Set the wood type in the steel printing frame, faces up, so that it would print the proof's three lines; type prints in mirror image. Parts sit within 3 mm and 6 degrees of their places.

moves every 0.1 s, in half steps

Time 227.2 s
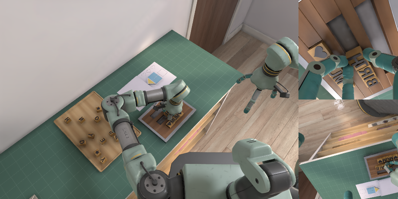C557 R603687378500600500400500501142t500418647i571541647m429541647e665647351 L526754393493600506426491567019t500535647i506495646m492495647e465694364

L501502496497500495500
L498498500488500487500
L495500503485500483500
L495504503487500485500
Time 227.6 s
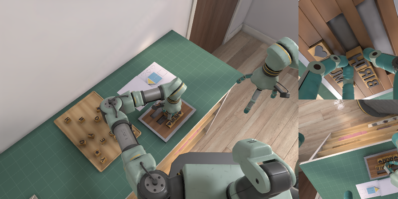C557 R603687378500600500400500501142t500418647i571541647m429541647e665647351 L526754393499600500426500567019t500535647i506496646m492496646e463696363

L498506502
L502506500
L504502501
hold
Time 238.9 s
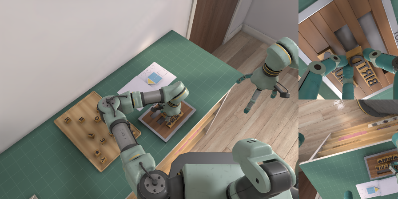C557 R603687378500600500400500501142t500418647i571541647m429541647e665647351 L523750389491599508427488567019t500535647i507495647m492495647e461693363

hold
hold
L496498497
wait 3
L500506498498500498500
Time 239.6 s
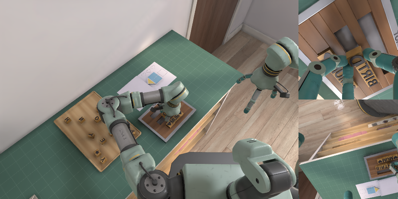C557 R603687378500600500400500501142t500418647i571541647m429541647e665647351 L523750389491599508427488567019t500535647i507495647m492495647e461693363

L500516500497498495500
L500522500
L500518498
L501512496
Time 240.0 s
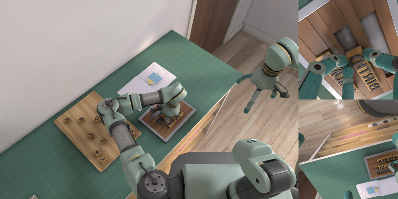C557 R603687378500600500400500501142t500418647i571541647m429541647e665647351 L523753389493600507426490567019t500535647i507495647m492495647e461696362

L503504496500500498500
L500500498494500491500
L496498501487500485500
L493502503485500485500
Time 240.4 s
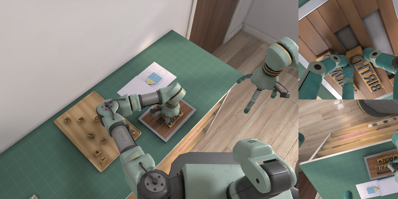C557 R603687378500600500400500501142t500418647i571541647m429541647e665647351 L523754389497600504426495567019t500535647i507495647m492495647e459698361

L495506503490500490500
L502506502
L504502503498500498500
L504500501
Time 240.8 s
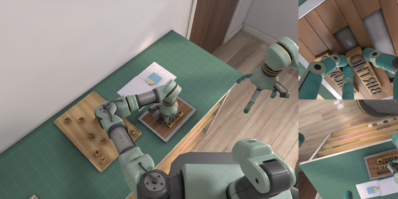C557 R603687378500600500400500501142t500418647i571541647m429541647e665647351 L523756390502600499426502567019t500535647i507495647m492495647e459699360

L502498498
hold
hold
Lt500507500i503498500m497499500
hold
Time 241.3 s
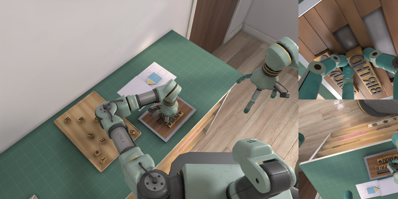C557 R603687378500600500400500501142t500418647i571541647m429541647e665647351 L523756390502600499426502567020t500536647i507495647m492495647e459699360

Lt500508500m497499500
Lt500503500m497499500
Lt500499500i500501500m499500499
Lt500497500i500501500
Lm501500500
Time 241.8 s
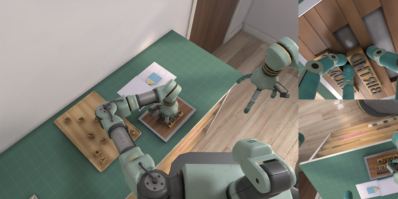C557 R603687378500600500400500501142t500418647i571541647m429541647e665647351 L523756390502600499426502567027t500540647i510494647m489494646e459699360

hold
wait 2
L500488498
L500478498
L500464498
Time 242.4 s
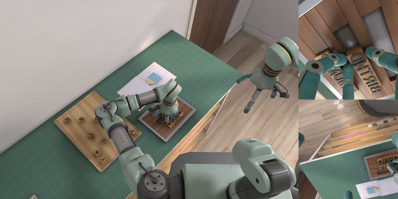C557 R603687378500600500400500501142t500418647i571541647m429541647e665647351 L523754390502600499426502567026t500540647i510494647m490494647e459699360

L499458496
L488456491500502500500
L475460484500504500500
L447470472500508500500
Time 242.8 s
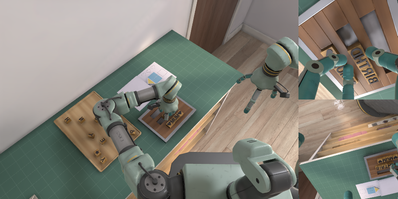C557 R603687378500600500400500501142t500418647i571541647m429541647e665647351 L522748389502600499426502568026t500540647i510494647m490494647e457694360

L421482457500512500500
L391492443502516502500
L371496432502520502500
L358500425502522502500
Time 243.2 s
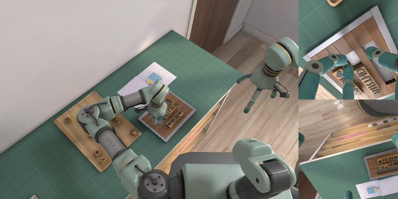C557 R603687378500600500400500501142t500418647i571541647m429541647e665647351 L506746380501600500432501574026t500540647i510494647m490494647e442691349

L356502425500522502500
L358506425500522502500
L364508429500520502500
L377510433500518502500
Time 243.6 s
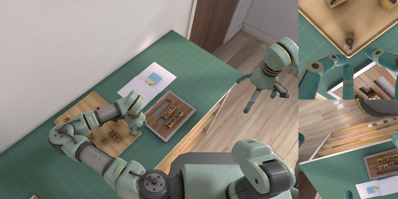C557 R603687378500600500400500501142t500418647i571541647m429541647e665647351 L481747368501600500443500582026t500540647i510494647m490494647e423687327

L396510441500516502500
L420510455502514502500
L441508467502510500500
L463506480
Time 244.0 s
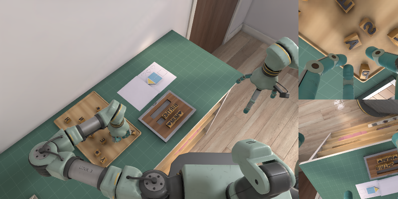C557 R603687378500600500400500501142t500418647i571541647m429541647e665647351 L465749359500600500450500587026t500540647i510494647m490494647e416683309

L482504490500502500500
hold
hold
hold
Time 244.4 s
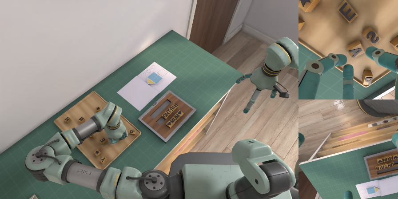C557 R603687378500600500400500501142t500418647i571541647m429541647e665647351 L462750358500600500451500587026t500540647i510494647m490494647e415682306

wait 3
L503496496
hold
hold
L502496498
hold
hold
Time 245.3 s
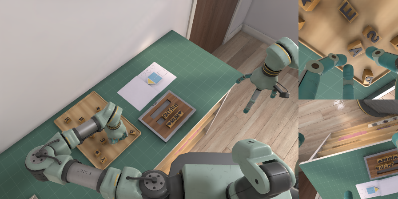C557 R603687378500600500400500501142t500418647i571541647m429541647e665647351 L462750358500600500451500587026t500540647i510494647m490494647e415682307

L502508498
L500520500
L500528498
L500528498
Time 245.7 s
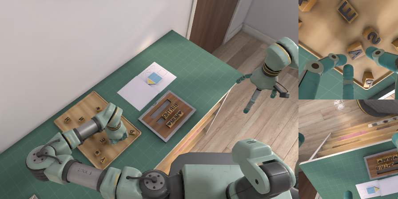C557 R603687378500600500400500501142t500418647i571541647m429541647e665647351 L462753358500600500451500587026t500540647i510494647m490494647e415683307

L502524498
L502516498
L502508498
hold
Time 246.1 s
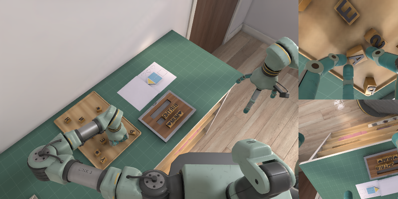C557 R603687378500600500400500501142t500418647i571541647m429541647e665647351 L462756358500600500451500587026t500540647i510494647m490494647e415684307

hold
hold
Lt500494500i497502500m503502500
hold
hold
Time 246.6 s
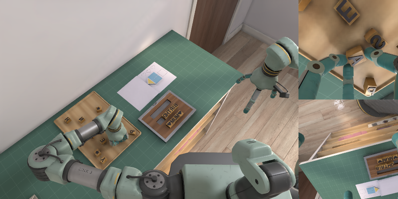C557 R603687378500600500400500501142t500418647i571541647m429541647e665647351 L463756358500600500451500587022t500537647i508495647m491495647e415684307

Lt500495500i498502499m503502499
Lt500493499i497502498m505503498
Lt500491499i497503498m505504498
Lt500490498m505505497
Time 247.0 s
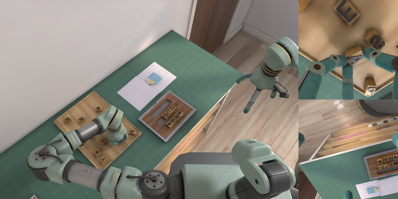C557 R603687378500600500400500501142t500418647i571541647m429541647e665647351 L462756358500600500451500587020t500535647i507495647m493494647e415684307

Lt500490497i498504497m505506496
Lt500491497i498505497m504507496
hold
hold
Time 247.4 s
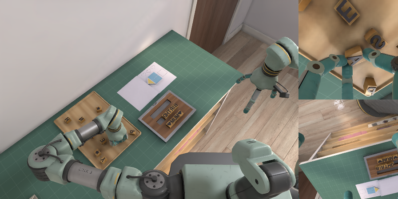C557 R603687378500600500400500501142t500418647i571541647m429541647e665647351 L462756358500600500451500587019t500534647i508495647m493494647e415684307

hold
L500486498
L500474498
L500460498
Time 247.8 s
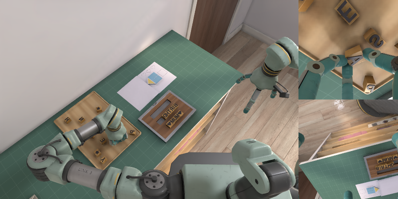C557 R603687378500600500400500501142t500418647i571541647m429541647e665647351 L462754358500600500451500587019t500534647i508495647m493494647e415684307

L504456499
L514454503
L527458510500498502500
L553468521502494502500
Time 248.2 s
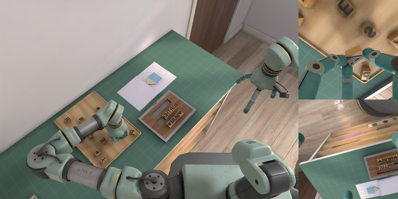C557 R603687378500600500400500501142t500418647i571541647m429541647e665647351 L465747359500600500450499587019t500534647i508495647m493494647e415682308

L577480532503488505500
L603490544505484505500
L622496552505480505500e572530636
L635498559505480505500e587530643
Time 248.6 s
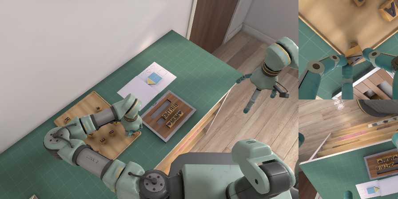C557 R603687378500600500400500501142t500418647i571541647m429541647e665647351 L482746367497600503442496581019t500534647i508495647m493494647e423687325

L639500560507478506500e603526642
L637504559507480506500
L631508556507480504500
L618510551507482504500
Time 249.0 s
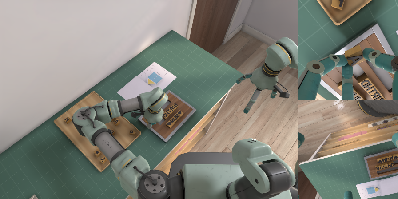C557 R603687378500600500400500501142t500418647i571541647m429541647e665647351 L505747378493600506433491574019t500534647i508495647m493494647e441691349

L603510544508484502500
L579510533506488501500
L557510522504492501500
L534508513502494500500
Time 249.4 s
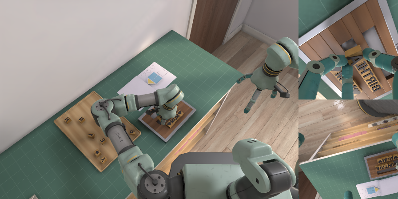C557 R603687378500600500400500501142t500418647i571541647m429541647e665647351 L518749385491599508428488568019t500534647i508495647m493494647e455694359

L517504506e522496513
L506502501
hold
hold
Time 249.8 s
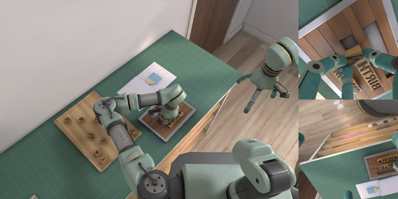C557 R603687378500600500400500501142t500418647i571541647m429541647e665647351 L520750385491599508427488567019t500534647i508495647m493494647e458693361

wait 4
L498498498
hold
hold
L500508500504492501500
L500518502506488501500e506508501
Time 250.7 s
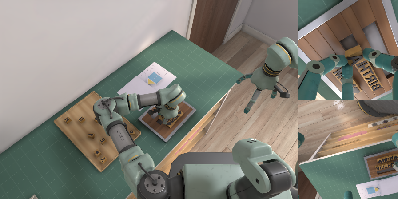C557 R603687378500600500400500501142t500418647i571541647m429541647e665647351 L520750385491599508427488567019t500534647i508495647m493494647e458693361

L500522500506488501500e506508501
L500518500e505498503
L503510496
L503504496498500500500
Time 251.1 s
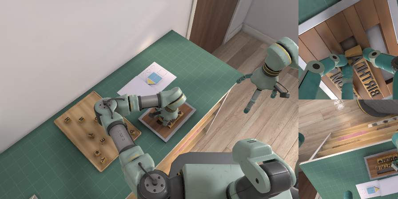C557 R603687378500600500400500501142t500418647i571541647m429541647e665647351 L520754386490599510423486562019t500534647i508495647m493494647e458694361

L500500498491500492500
L496498501485500485500
L493502503485500483500
L495506503490500488500
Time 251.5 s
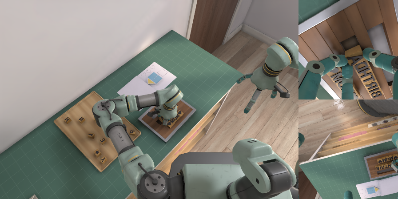C557 R603687378500600500400500501142t500418647i571541647m429541647e665647351 L520754386496600504423495563019t500534647i508495647m493495647e456695359

L500508502
L504504503
hold
L504498499
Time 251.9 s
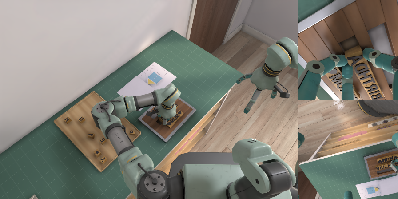C557 R603687378500600500400500501142t500418647i571541647m429541647e665647351 L520756386499600502422498563019t500534647i508495647m494495647e456697359

hold
L501498496
hold
hold
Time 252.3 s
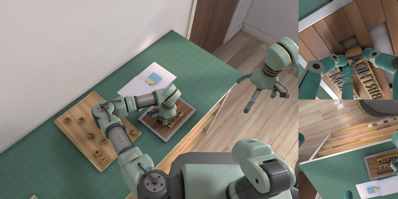C557 R603687378500600500400500501142t500418647i571541647m429541647e665647351 L520756386499600502422498563019t500534647i508495647m493495647e456697359

hold
Lt500507500i502499500m498499500
Li503498500m497498500
Lt500507500
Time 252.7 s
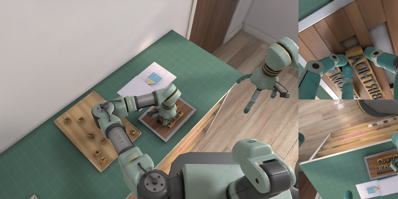C557 R603687378500600500400500501142t500418647i571541647m429541647e665647351 L520756386499600502422498563023t500539647i509495646m492494646e456697359

Lt500505500
Lt500501500m499500500
Lt500498500i499500500
Li499501500
hold
Lt500499500
Lm499501500
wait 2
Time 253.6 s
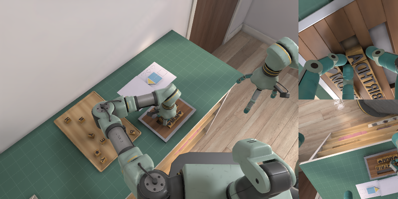C557 R603687378500600500400500501142t500418647i571541647m429541647e665647351 L520756386499600502422498563026t500540647i510494646m490494646e456697359

L498488498
L498476498
L500462498
L498456498
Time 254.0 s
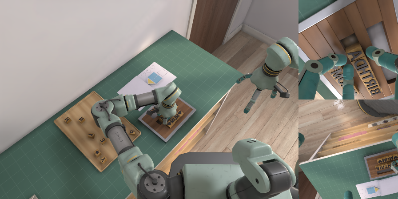C557 R603687378500600500400500501142t500418647i571541647m429541647e665647351 L520752386499600502422498563026t500540647i510494646m490494646e456695359

L487456495500498500500
L469460491500494500500
L436472483500490500500
L405482474500484500500
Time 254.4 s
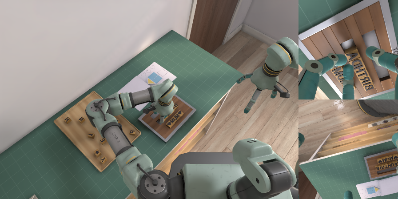C557 R603687378500600500400500501142t500418647i571541647m429541647e665647351 L514746385499600502420498560026t500540647i510494646m490494646e452691357

L370490467498478500500
L347496460498474498500
L333498457498472498500
L328498454500472500500
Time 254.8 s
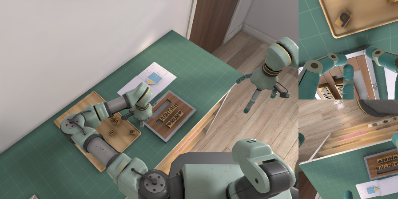C557 R603687378500600500400500501142t500418647i571541647m429541647e665647351 L488746378500600501412499547026t500540647i510494646m490494646e433689340

L327498456500472500500
L327500456498472500500
L331504457498472500500
L337506458498472500500
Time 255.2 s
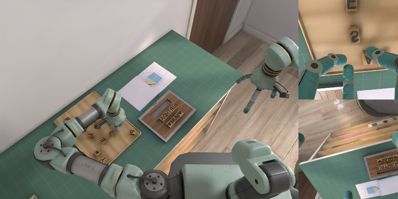C557 R603687378500600500400500501142t500418647i571541647m429541647e665647351 L458746371500600500405500532026t500540647i510494646m490494646e418684316

L355508461500474502500
L374510466500478502500
L403510474500484502500
L429510479500488500500
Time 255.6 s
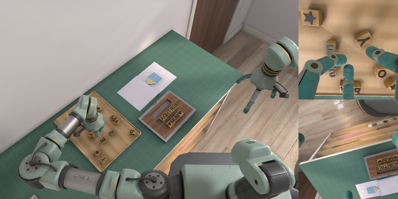C557 R603687378500600500400500501142t500418647i571541647m429541647e665647351 L437748365500600500402500520026t500540647i510494646m490494646e413680300

L458506487
L479504492
L493500496
hold
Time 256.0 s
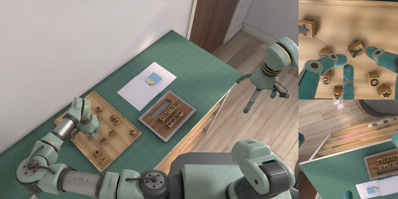C557 R603687378500600500400500501142t500418647i571541647m429541647e665647351 L432750364500600500402500518026t500540647i510494646m490494646e413679297

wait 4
L504496499
hold
hold
hold
L502508498
